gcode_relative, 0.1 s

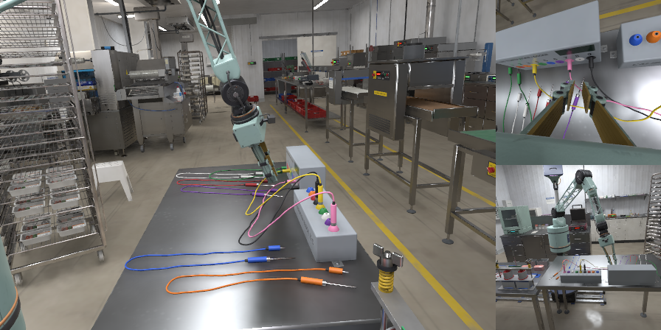R 662 -675 97, 26 -33 -91, -94 15 -32, 22. Base. Camera -520 -578 473, 96 -1 -27, -3 -100 -6

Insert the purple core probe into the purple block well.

G91 G1 X1.2 Y1.5 Z0.6 A-1.1 B-0.1 C0.1 S22.5
